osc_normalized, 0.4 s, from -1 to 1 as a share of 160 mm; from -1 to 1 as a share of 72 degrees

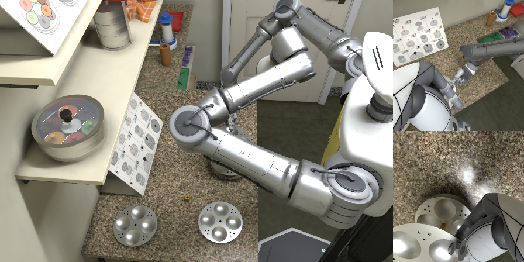R 500 -211 1027, -49 83 -28, 15 -23 -96, 0, tips 17 44 134, 18 56 135, 7 48 67, -11 46 60. L 342 -196 1389, -37 -51 -78, -88 -7 47, 13, tips 15 -30 134, 16 -71 136, 7 -47 80, -11 -44 71. Base. Camera 221 687 2141, 28 -57 -77, -92 -40 -4

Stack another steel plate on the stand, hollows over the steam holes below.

[-0.008, 0.000, -0.087, -0.002, 0.000, 0.025, 1.00, 0.000, 0.000, 0.000, 0.000, 0.000, 0.000, 0.000, 0.000, 0.000, 0.000, 0.000, 0.000, 0.000, 0.000, 0.000, 0.000, 0.000, 0.000, 0.74, 0.000, 0.000, 0.000, 0.000, 0.000, 0.000, 0.000, 0.000, 0.000, 0.000, 0.000, 0.000, 0.000, 0.000, 0.000]
